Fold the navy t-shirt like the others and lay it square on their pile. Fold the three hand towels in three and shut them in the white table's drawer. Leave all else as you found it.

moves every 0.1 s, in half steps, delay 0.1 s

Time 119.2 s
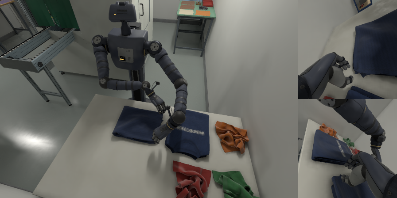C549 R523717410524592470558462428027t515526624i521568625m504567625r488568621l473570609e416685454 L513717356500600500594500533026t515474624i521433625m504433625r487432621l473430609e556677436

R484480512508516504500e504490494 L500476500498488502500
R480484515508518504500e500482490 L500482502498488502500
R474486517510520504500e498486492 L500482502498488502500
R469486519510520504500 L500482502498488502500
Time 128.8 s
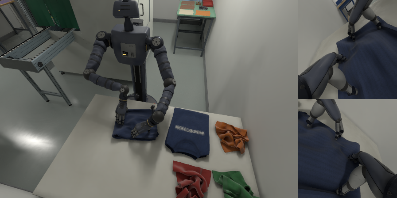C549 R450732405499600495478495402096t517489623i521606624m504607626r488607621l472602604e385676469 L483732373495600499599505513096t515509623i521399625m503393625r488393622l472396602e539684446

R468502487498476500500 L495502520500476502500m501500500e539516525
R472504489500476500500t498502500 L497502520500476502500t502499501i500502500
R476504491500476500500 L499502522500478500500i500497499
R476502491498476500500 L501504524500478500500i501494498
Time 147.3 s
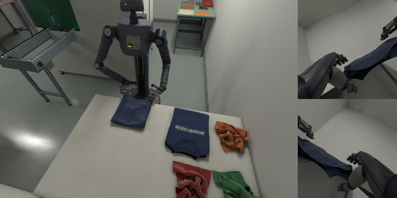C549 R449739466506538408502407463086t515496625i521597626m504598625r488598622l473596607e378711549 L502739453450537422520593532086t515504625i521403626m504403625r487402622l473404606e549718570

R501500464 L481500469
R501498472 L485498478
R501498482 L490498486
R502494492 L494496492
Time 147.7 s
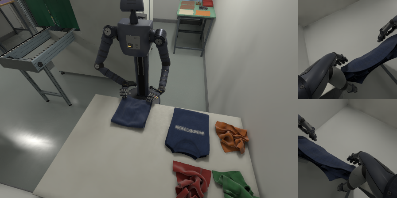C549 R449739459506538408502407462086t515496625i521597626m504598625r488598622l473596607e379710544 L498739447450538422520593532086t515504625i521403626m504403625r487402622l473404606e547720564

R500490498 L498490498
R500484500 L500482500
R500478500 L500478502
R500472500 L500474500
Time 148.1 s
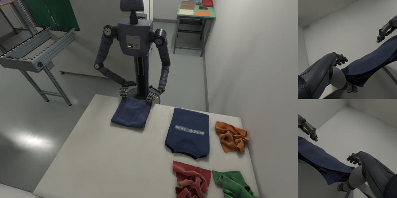C549 R450736459506538408502407462086t515496625i521597626m504598625r488598622l473596607e379709544 L497736446450538422520593532086t515504625i521403626m504403625r487402622l473404606e547720563

R498468500 L500468500
R500466502 L500466502
R500468502 L500466502
R500478502 L500478502
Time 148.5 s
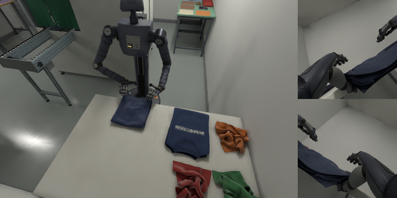C549 R450729459506538408502407462086t515496625i521597626m504598625r488598622l473596607e377708544 L497730447451538422520593532086t515504625i521403626m504403625r487402622l473404606e550719564

hold
L500498500
hold
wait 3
R500502500t500504500i500496500m500496500r500496500l500496502 L500502500t500497500i500503500m500504500r500504500l500504502
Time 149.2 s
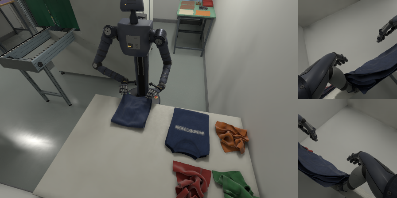C549 R449728459506538408502407462086t515496625i521597626m504598625r488598622l473596607e376708544 L498727447450538422520593532086t515504625i521403626m504403625r487402622l473404606e551719564

R500504502m500495500r500495500l500495502 L500504502t500496500i500504500m500505500l500505502
Rt500504500i500496500m500495500r500495500l500495502 L502504502t500496500i500504500m500505500r500505500l500505502
R500504504t499504500i500496500m500495500r500495500l500495501 L502504502t500496500i500504500m500505500r500505500l500505501
Rt499504500i500496500m500495500r500495500l500496500 L502504502t500496500i500504500m500505500r500505500l500505500
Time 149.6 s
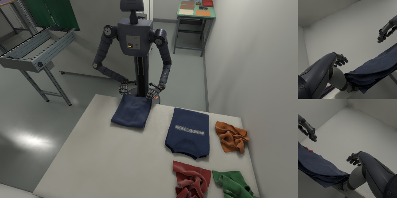C549 R449728459506538408502407462077t516501625i521593626m504592625r488592622l473590609e376708544 L498728447450537422520593532077t515500625i521408626m504408625r487407622l473410609e551719565

R500504502t500504500i500496500m500495500r500495500l500496500 L502504502i500504500m500505500r500505500l500503500
R500504502t500504500i500496500m500495500r500495500l499496500 L500504502t500497500i500504500m500505500r500505500l499499499
R500504504t500504500i500496500m500495500r500495500l499495500 L500504502t500497500i500504500m500505500r500505500l499497498
R500504502t500504500i500496500m500495500r500495500l500496500 L500504502t500497500i500504500m500505500r500505500l499497498
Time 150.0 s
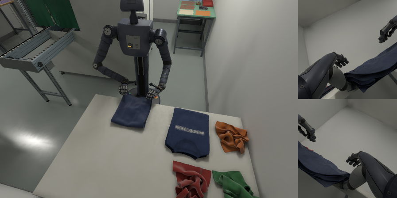C549 R449729460506538408502407462066t515506625i521587626m504586625r488586622l472583609e376708545 L498729447450537422520593532067t515496625i521413626m504414625r487414622l474417611e551719565

R500504502t500504500i500496500m500495500r500495500l500496500 L502504502t500497500i500504500m500505500r500505500l499497498
R500504502t500504500i500496500m500495500r500495500l500495500 L502504502t500496500i501504500m500505500r500505500l499492498
R500504502t500504500i500496500m500495500r500495500 L502504504t500496500i501504500m500505500r500505500
R500504502t500504500i500495500m500495500r500495500l500495500 L500504504t500496500i500505500m500505500r500505500
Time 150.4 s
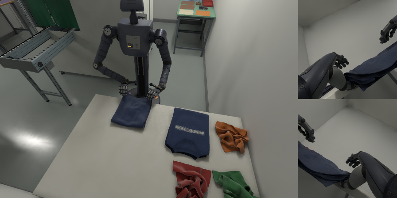C549 R449730460506538408502407462056t515510625i521582626m504579625r488580622l472577609e376708545 L498730448450538422520593532058t515492625i521418626m504421625r487420622l473414610e551719565

R500504504t500504500i500495500m500495500r500495500l500495500 L500504502t500496500i500505500m500505500r500505500
Rt500505500i500495500m500495500r500495500l500495500 L502504502t500496500i500505500m500505500r500505500
R500504502t500505500i500495500m500495500r500495500l500495500 L502504502t500495500i500506500m500505500r500505500
R500504502t500505500i500495500m500495500r500495500l500495500 L502504502t500495500i500506500m500505500r500505500
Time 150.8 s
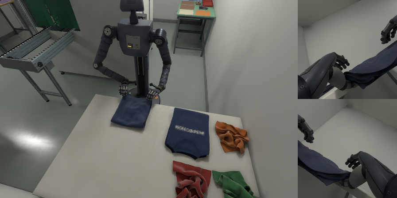C549 R450731461506538408502407462044t515515625i521576626m504573625r488573622l472571609e376709545 L499731448450537422520593532047t515488625i521424626m504427625r487426622l472410609e550719566

R500504502t500505500i500494500m500495500r500495500l500495500 L500504502t500495500i500506500m500505500r500505500
R500504502t500505500i500494500m500495500r500495500l500495500 L500504502t500495500i500506500m500505500r500505500
R500504504t500506500i500494500m500495500r500495500l500494500 L500504502t500495500i500506500m500505500r500505500
R500504504t500506500i500494500m500495500r500495500l500494500 L502504502t500495500i500506500m500505500r500505500
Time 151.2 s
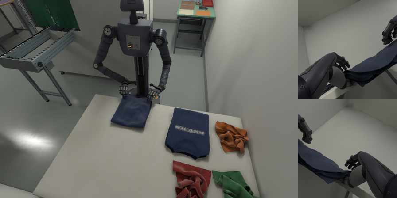C549 R450732461506538408502407462031t515521625i521569626m504567625r488567622l472565609e377709546 L499732449451538422520593532034t515482625i521432626m504434625r488433622l472410609e550719566

Rt500506500i500494500m500495500r500495500l500494500 L502504502t500495500i500506500m500505500r500505500
R500504502t500506500i500494500m500495500r500495500l500494500 L502504502t500495500i500506500m500505500r500505500
R500504502t500506500i500494500m500495500r500495500l500494500 L500504502t500494500i500506500m500505500r500506500
R500504504t500506500i500494500m500495500r500495500l501494500e500498494 L500504502t500494500i500507500m500505500r500506500
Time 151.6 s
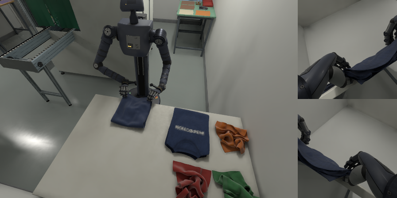C549 R450733462506538408502407462017t515528625i521561626m504560625r488561622l472557609e377709546 L499732449450537422520593532021t515476625i521440626m504440625r488439622l472410609e550719566

R500504504t499506500i500494500m500495500r500495500l501494500 L500504504t500494500i500507500m500505500r500506500
R500504502t499506500i500493500m500495500r500495500l500495500 Lt499494500i500507500m500505500r500506500
R500504502t500507499i500493499m500494499r500494500 L502504502t499494500i500507499m500506500r500506500
R500504502t500508499i500492498m500494499r500494500 L502504502t500494499i500507498m500506499r500506500
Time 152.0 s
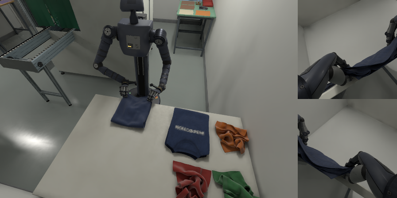C549 R450733462506538408502407463007t515533625i521555627m504555626r488555622l472550610e377709545 L499733450450538422520593532008t515469625i521447626m504445626r488447622l472410609e550719567

R500504502t500504499i500492498m500493499r500494499 L502504502t500492499m500507499r500506499
R500504502i500496499m500493499r500494499 L500504502t501491497m500503498
R500504502t500512497i499493498m500496498 L500504502t502478492i498512495m501506496l500501500
R500504502t502527491i499487495m501493496 Lt504466485i497519491m501510494
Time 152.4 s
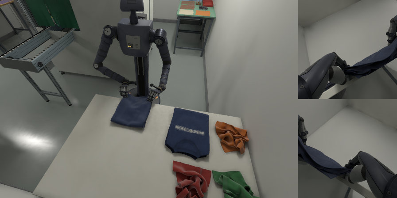C549 R450734463506537407502407463006t515531626i521552626m504552627r487549622l472549610e377709546 L499734450450537422520593532005t515468625i522449626m504447626r488453621l472410609e550719567

Rt503539484i498482492m501490494 Lt504464483i497522490m501512494l500502501
Rt504540481i498479490m501488493 Ll500503501
Rr502494497 Ll500502501
Ri497478490
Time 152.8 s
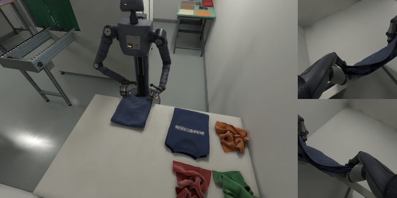C549 R450734463506537407502407463003t516535625i521553627m504553627r487549623l472549610e377709546 L499734450450537422520593531003t515467625i521449626m504448626r488453621l472413610e550719567

Ll501499500
Ll501499500
Lt504464483
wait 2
R498488494504500500500 L500488494504500500500
R496472490506500498500 L498472488508500498500
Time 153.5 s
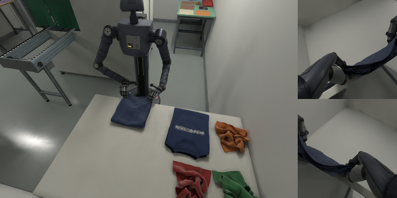C549 R450734463506537407503407463003t516536625i521554627m504553627r488549622l472549609e377709546 L499734450450537422520593531003t515466625i521449626m504448626r488453621l472412610e550719567

R496462486508500498500r500496498 L498462486508500498500
R496458486508500498500 L498458486506500498500
R496458488506500498500 L498458486506500498500
R494458488506500498500r501497498 L498458486506500498500
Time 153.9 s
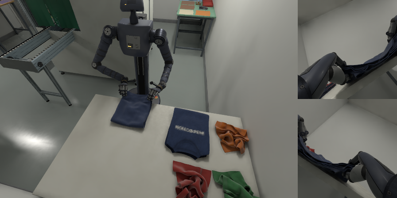C549 R449726460507542410501409458003t516536625i521554627m504553626r488547621l472549609e374707545 L499726447451542424521591536003t515466625i521449626m504448626r488453621l472412610e555717565

R496458486506500498500 L498458488506500498500
R496456486506500498500e486482486 L498456488508500500500
R496456488508500498500e485480484 L498456488508500500500
R496456488510500498500r500498499 L498456488508500498500
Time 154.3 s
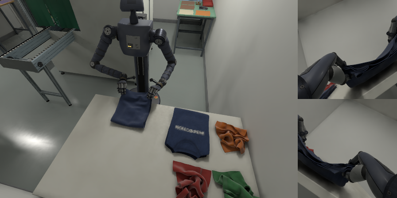C549 R448717457507546412500412453003t516536625i521554627m504553626r488546621l472549609e371704543 L498717444451547426522588541003t515466625i521449626m504448626r488453621l472412610e562715561

R496456488510500498500 L498454486508500498500
R496454488508500498500 L498454486508500498500
R496452488508500498500r501497499 L498454488510500498500
R496452488510500498500 L500452488510500498500
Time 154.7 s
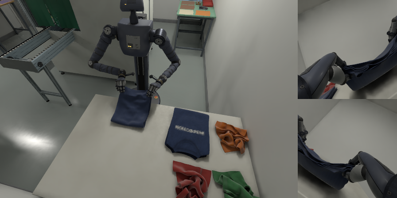C549 R447708455508552415499415447003t516536625i521554627m504553626r488547621l472549609e368701541 L498708442452552429524585547003t515466625i521449626m504448626r488453621l472412610e570711553

R496452488510500498500e491478476 L498450488508500498500
R496452488508500498500e491476474 L498450488508500498500
R496450488508500498500e493476474 L498450488508500498500
R496448490510500498500e495476474 L498450488510500498500
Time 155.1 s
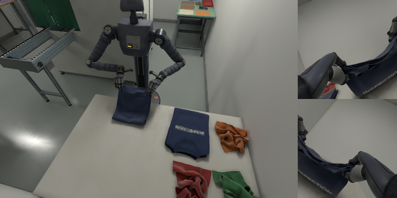C549 R446698452509558419497419442003t516536625i521554627m504553626r488546621l472549609e367696536 L497698439453558433525581552003t515466625i521449626m504448626r488453621l472412610e579705543

R496448490510502498500e497476474 L498448488510500498500e538452441
R498452490508500498500e499476474 L500450490508500498500e532452447
R498468494 L500470494e517470469
R500488498502500500500 L500488498502500498500
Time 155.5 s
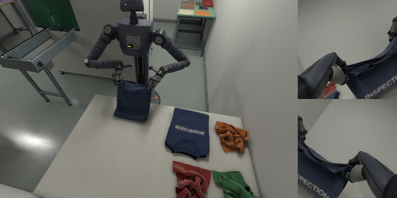C549 R445688450510563423496423437003t516536625i521554627m504553626r488546621l472549610e366691531 L497688437454562437526577557003t515466625i521449626m504448626r488453621l472412610e587696531

hold
hold
hold
R498496500 L500496502
R498488502e500490502 L500488502e498492502
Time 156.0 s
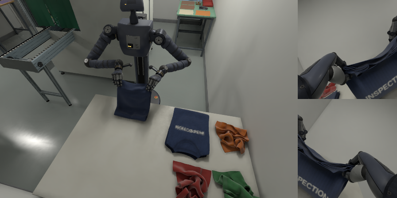C549 R445688450510563423496423436003t516536625i521554627m504553626r488546621l472549609e366690530 L497687437454563437527577558003t515466625i521449626m504448626r488453621l472412610e588694529

R500474502e500476502 L500476500e496480502
R500464502e500462500 L500464500e498466502
R500454500e500458498 L500454502e502456498
R500446500e500456496 L500446502e504450494
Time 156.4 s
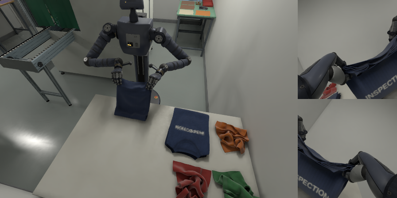C549 R445683450510563423496423436003t516536625i521554627m504553626r488546621l472549609e366686530 L497683437454563437527577558003t515466625i521449626m504448626r488453621l472412610e587690530

R500450500e500456498 L500450500e502454496
R500456500e500456500 L500456500e500458500
R500460502e500458502 L500458500e500458500
R500458502e500458500 L500456500e500458500
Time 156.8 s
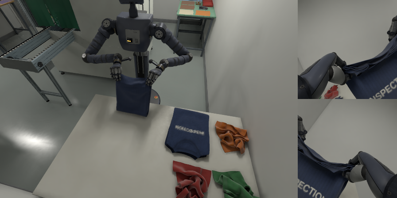C549 R445672450510563423496423436003t516536625i521554627m504553626r488546621l472549610e366676530 L497672437454563437527577558003t515466625i521449626m504448626r488453621l472412610e588680529

R500458502e500458500 L500456500e500458500
R500456500e500458500 L500456500e500456500
R500456500e500456500 L500456502e500456500
R500456500e500456500 L500456502e500456500
